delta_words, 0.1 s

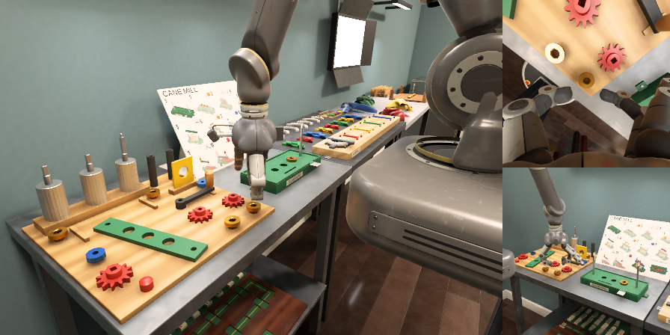R 7 311 639, 1 100 0, -10 0 100, 45, tips 0 -35 158, 30 125 157, 0 33 160, -30 125 157. Base. Camera 384, 0 37 93, 100 0 0

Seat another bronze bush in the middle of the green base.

R down 19 near 1 tipaway 0 open 1t500500500i500500500m500500500r500500500 B500500500
